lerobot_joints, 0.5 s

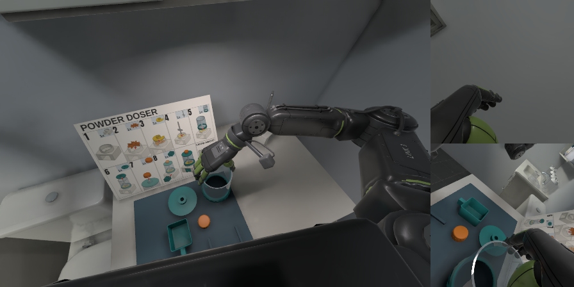R joints 73 47 -84 126 93 -58 -27, 305 -53 962, 0 0 -100, -20 98 0, 96, tips 16 -11 123, 21 104 125, 3 98 126, -12 97 122, -28 97 106. L joints -1 45 74 114 88 -55 58, 328 547 1349, 82 -55 17, -48 -81 -33, 96, tips 15 12 123, 21 -106 124, 4 -106 125, -13 -107 122, -28 -104 102. Torso joints 461. Base. Head -10 53. Camera 94 -11 1422, 59 -11 -80, -18 -98 0
{"right_j1.pos": 72.7, "right_j2.pos": 46.7, "right_j3.pos": -83.6, "right_j4.pos": 126.0, "right_j5.pos": 93.0, "right_j6.pos": -58.3, "right_j7.pos": -27.3, "right_grip.pos": 100, "right_thumb_x.pos": 15.9, "right_thumb_y.pos": -10.7, "right_thumb_z.pos": 122.9, "right_index_x.pos": 20.7, "right_index_y.pos": 104.3, "right_index_z.pos": 124.7, "right_middle_x.pos": 3.3, "right_middle_y.pos": 97.8, "right_middle_z.pos": 125.6, "right_ring_x.pos": -12.2, "right_ring_y.pos": 96.6, "right_ring_z.pos": 121.5, "right_little_x.pos": -27.6, "right_little_y.pos": 97.0, "right_little_z.pos": 106.1, "left_j1.pos": -0.8, "left_j2.pos": 45.2, "left_j3.pos": 73.9, "left_j4.pos": 114.4, "left_j5.pos": 88.3, "left_j6.pos": -55.2, "left_j7.pos": 57.8, "left_grip.pos": 100, "left_thumb_x.pos": 15.0, "left_thumb_y.pos": 12.0, "left_thumb_z.pos": 123.1, "left_index_x.pos": 21.1, "left_index_y.pos": -105.6, "left_index_z.pos": 124.2, "left_middle_x.pos": 4.0, "left_middle_y.pos": -106.2, "left_middle_z.pos": 125.3, "left_ring_x.pos": -12.6, "left_ring_y.pos": -106.9, "left_ring_z.pos": 121.5, "left_little_x.pos": -28.1, "left_little_y.pos": -104.4, "left_little_z.pos": 102.2, "t1.pos": 461.4, "forward.pos": 0.0, "left.pos": 0.0, "turn_left.pos": 0.0, "pan.pos": -10.3, "tilt.pos": 53.3}

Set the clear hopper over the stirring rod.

{"right_j1.pos": 73.5, "right_j2.pos": 66.3, "right_j3.pos": -75.2, "right_j4.pos": 123.7, "right_j5.pos": 112.2, "right_j6.pos": -58.2, "right_j7.pos": -43.8, "right_grip.pos": 85, "right_thumb_x.pos": 15.2, "right_thumb_y.pos": 15.7, "right_thumb_z.pos": 125.8, "right_index_x.pos": 20.7, "right_index_y.pos": 85.4, "right_index_z.pos": 128.6, "right_middle_x.pos": 4.1, "right_middle_y.pos": 85.4, "right_middle_z.pos": 125.5, "right_ring_x.pos": -12.1, "right_ring_y.pos": 96.9, "right_ring_z.pos": 121.5, "right_little_x.pos": -27.5, "right_little_y.pos": 97.2, "right_little_z.pos": 106.3, "left_j1.pos": -0.8, "left_j2.pos": 45.2, "left_j3.pos": 73.9, "left_j4.pos": 114.4, "left_j5.pos": 88.4, "left_j6.pos": -55.3, "left_j7.pos": 57.7, "left_grip.pos": 100, "left_thumb_x.pos": 15.0, "left_thumb_y.pos": 11.9, "left_thumb_z.pos": 123.1, "left_index_x.pos": 21.1, "left_index_y.pos": -105.6, "left_index_z.pos": 124.2, "left_middle_x.pos": 4.0, "left_middle_y.pos": -106.2, "left_middle_z.pos": 125.3, "left_ring_x.pos": -12.6, "left_ring_y.pos": -106.9, "left_ring_z.pos": 121.5, "left_little_x.pos": -28.2, "left_little_y.pos": -104.4, "left_little_z.pos": 102.2, "t1.pos": 461.5, "forward.pos": -0.1, "left.pos": 0.0, "turn_left.pos": 0.0, "pan.pos": -10.3, "tilt.pos": 53.3}
